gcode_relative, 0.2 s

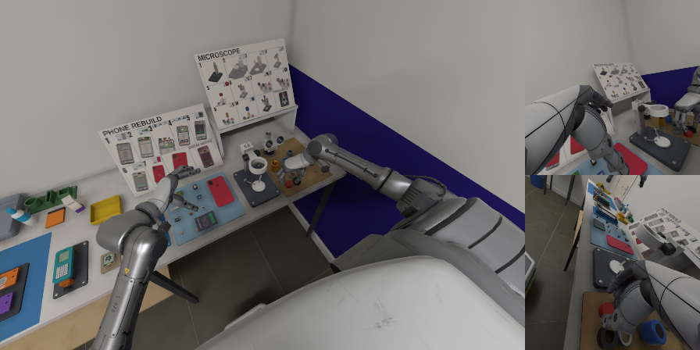R 533 -410 53, 1 0 -100, 50 86 0, 39, tips 14 23 134, 25 79 135, 7 79 135, -11 43 71. L 552 -31 222, 19 -65 -73, -80 33 -50, 104, tips 9 10 133, 25 -112 135, 7 -113 135, -11 -113 131. Base. Head -29 50. Camera 122 -40 742, 56 -31 -77, -49 -87 0

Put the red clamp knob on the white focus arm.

T1 G91 G1 X0.1 Y-0.5 Z1.1 A0.1 B0.1 C1.7 S39.6
